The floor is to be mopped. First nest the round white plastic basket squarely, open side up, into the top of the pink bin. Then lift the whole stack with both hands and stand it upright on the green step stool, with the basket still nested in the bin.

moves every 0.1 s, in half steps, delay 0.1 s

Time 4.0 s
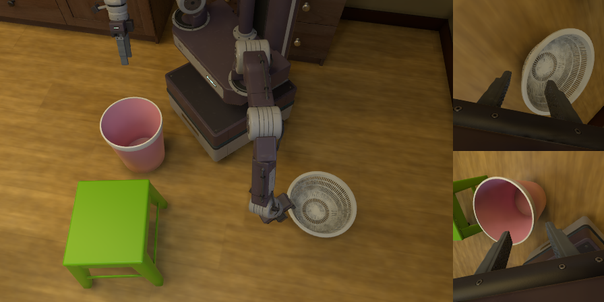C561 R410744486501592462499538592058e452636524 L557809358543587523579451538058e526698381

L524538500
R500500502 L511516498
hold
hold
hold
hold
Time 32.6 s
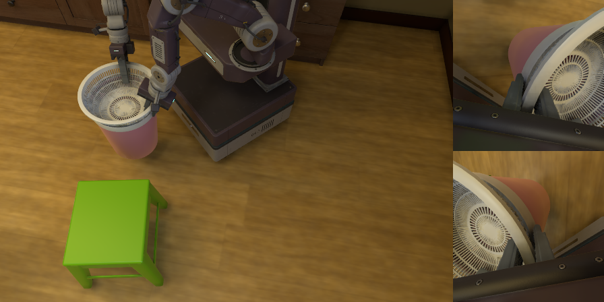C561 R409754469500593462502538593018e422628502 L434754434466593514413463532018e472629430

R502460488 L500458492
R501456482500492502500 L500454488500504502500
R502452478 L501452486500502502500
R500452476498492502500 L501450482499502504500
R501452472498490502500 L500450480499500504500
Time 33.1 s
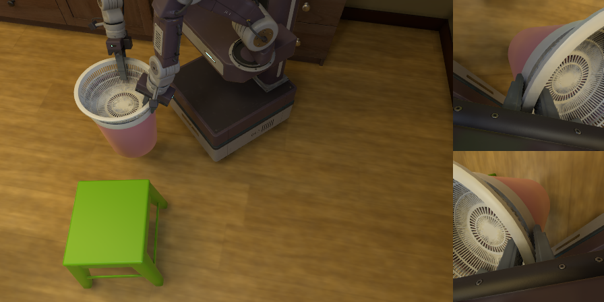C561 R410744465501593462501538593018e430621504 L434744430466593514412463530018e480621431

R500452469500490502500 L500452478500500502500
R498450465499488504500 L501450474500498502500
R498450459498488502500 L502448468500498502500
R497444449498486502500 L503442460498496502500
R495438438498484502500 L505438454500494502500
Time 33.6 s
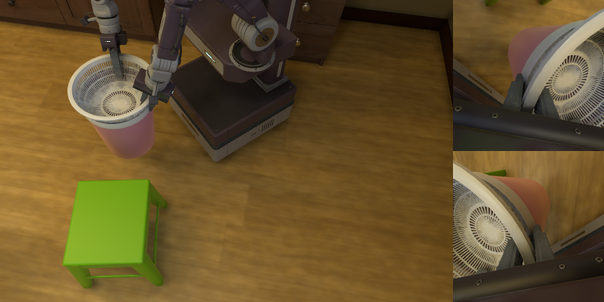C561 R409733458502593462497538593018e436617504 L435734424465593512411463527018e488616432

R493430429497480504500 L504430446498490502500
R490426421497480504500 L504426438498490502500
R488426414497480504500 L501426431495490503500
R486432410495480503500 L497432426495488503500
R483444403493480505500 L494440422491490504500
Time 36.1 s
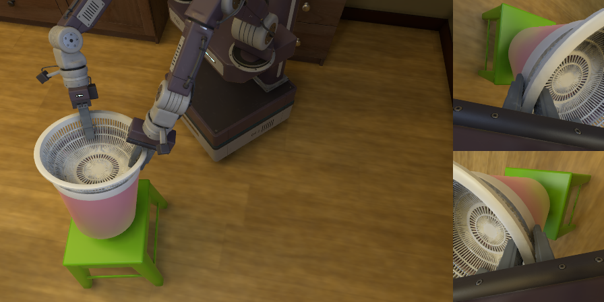C561 R402717384505584447464551578018e433647474 L437716360453587483412454507018e497619415

R502498502498496502540
L500496502
hold
R500498502500498502500
hold
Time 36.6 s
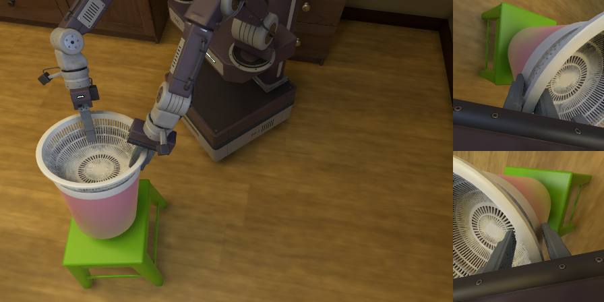C561 R403718385505584446463552577058e433647474 L437717361453587483412454509016e497619415

hold
R500488508
R498468520
R498444532
R496426542
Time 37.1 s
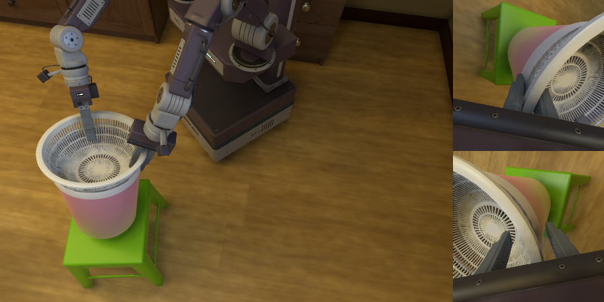C561 R402715386505584446462551577058e433645475 L437717361453587483412454509016e497619415

R497412540
R498406532
R500410522502500500540
R500422512502500500540
R501444504500500500540
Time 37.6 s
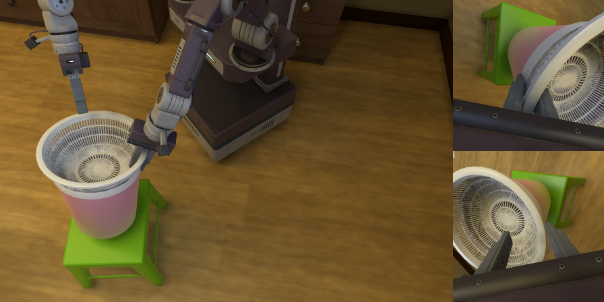C561 R402692395504584446462551577076e436631483 L437717361453587483412454509016e497619415

R500474502500498500519
R500492500
hold
hold
R502498502
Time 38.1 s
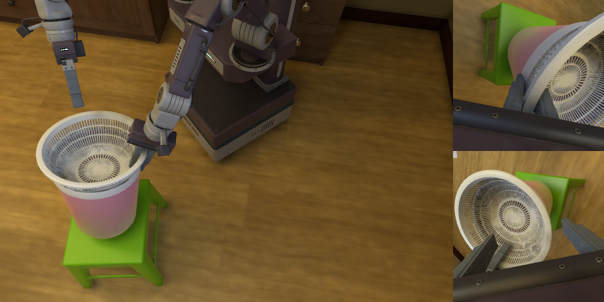C561 R401687395505584446462551577110e435632483 L437717361453587483412454509016e497619415

hold
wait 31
L498498498500500498500
L495498493503500496500
L490498486505500495500
L486498479507500493500
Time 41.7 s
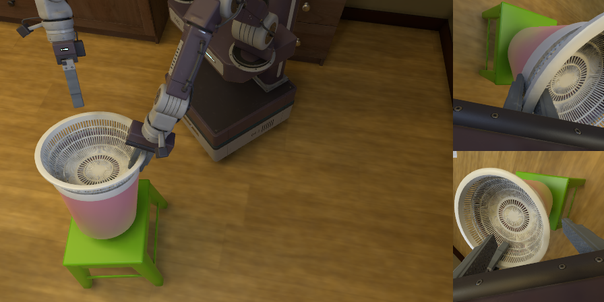C561 R402687395505584446462551577110e435632483 L437717359454588485411455508016e497620414

L481500472512500492500
L478500467512500492500
L478502465512500492500
L478504465512498492500
L480506468510498492500
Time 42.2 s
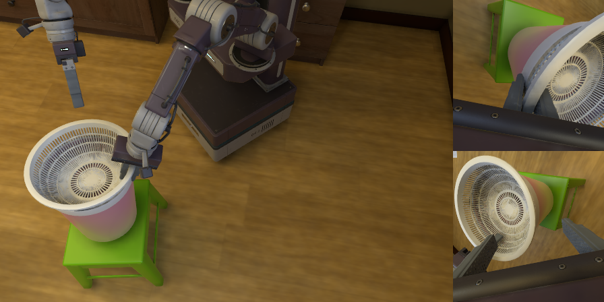C561 R401687395505584446462551577110e435632483 L431717351462593499407462502016e490634403

L481506472507500493500
L485506481503500494500
L490506488500500498500
hold
L498502498496500497500
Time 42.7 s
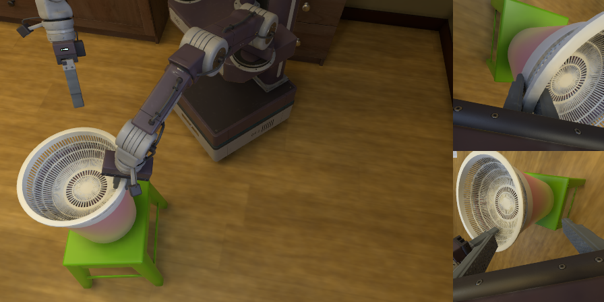C561 R402687395505584446462551577110e436632483 L429718346465594505406465500016e487646397

hold
hold
L498502500496500497540
L498502500496500497540
L498502500496500497540
hold
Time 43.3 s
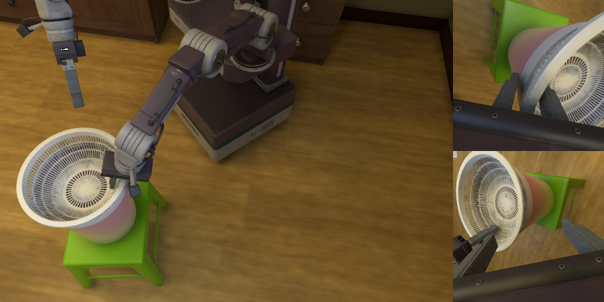C561 R401687395505584446462551577110e435632483 L428718346466594504406466500056e486647397

L502490500
L510472500
L518452499
L526430501
L534416504
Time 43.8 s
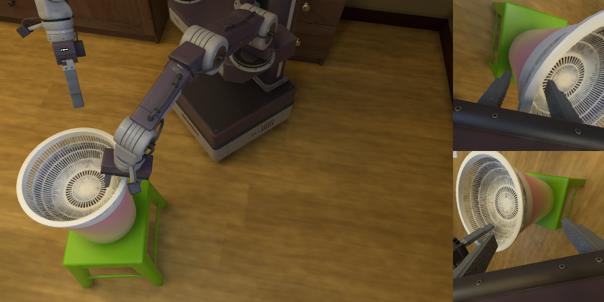C561 R402687395505584446462551577110e435632483 L431712346466594503406466500058e488642398

L540414516
L545422529502500500540
L547444541502500500540
L546464547500500500540
L542480548500500498513
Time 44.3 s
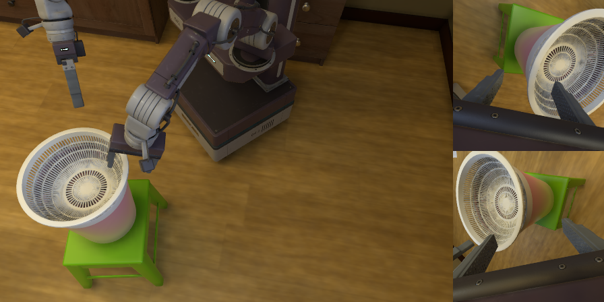C561 R402687395505584446462551577110e435632483 L441694350465594503406465500097e495629404

L535486543
L521494528
hold
hold
hold
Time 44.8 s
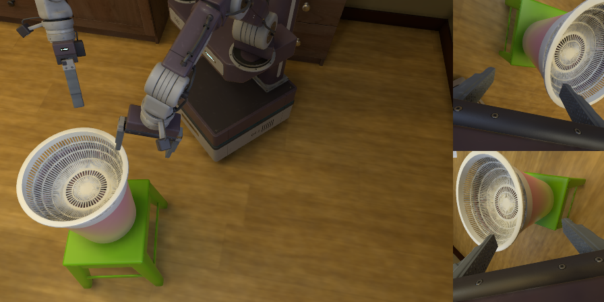C561 R402687395505584446462551577110e435632483 L448691358466594503406466500110e501619412

hold
hold
hold
hold
hold
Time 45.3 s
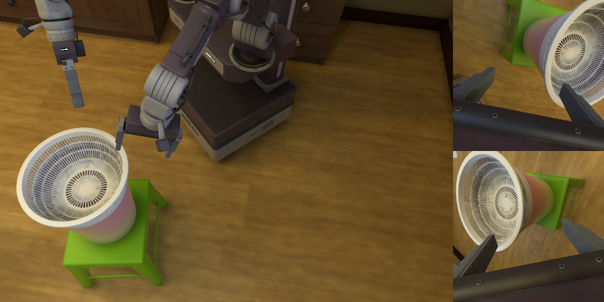C561 R402687395505584446462551577110e435632483 L448691359466594503406466500110e500620412

hold
hold
hold
hold
hold
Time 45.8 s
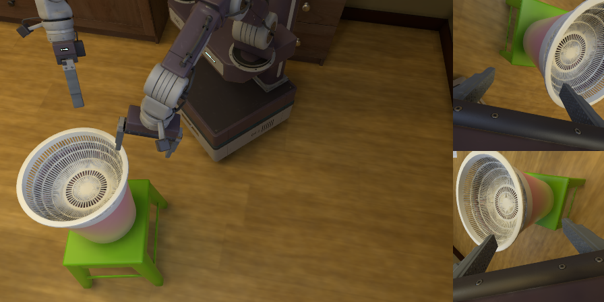C561 R402687395505584446462551577110e435632483 L448691359466594503406466500110e500620412

done
